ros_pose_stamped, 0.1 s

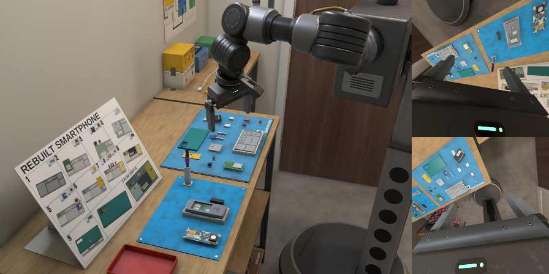R 456 27 1235, 0 0 -100, 0 -100 0, 110. L 299 553 1101, 11 -24 -97, 40 90 -18, 110. Camera -197 1481 1644, 45 -74 -50, -85 -53 0
right_pose: {position: {x: 0.4559, y: 0.0269, z: 1.2351}, orientation: {x: -1.000, y: 0.000, z: 0.000, w: 0.000}}
right_gripper: {position: 0.1100}
left_pose: {position: {x: 0.2987, y: 0.5534, z: 1.1006}, orientation: {x: 0.199, y: 0.971, z: -0.107, w: 0.077}}
left_gripper: {position: 0.1100}

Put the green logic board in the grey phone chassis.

right_pose: {position: {x: 0.4562, y: 0.0268, z: 1.2349}, orientation: {x: -1.000, y: 0.000, z: 0.000, w: 0.000}}
left_pose: {position: {x: 0.2955, y: 0.5372, z: 1.0681}, orientation: {x: 0.279, y: 0.946, z: -0.135, w: 0.095}}
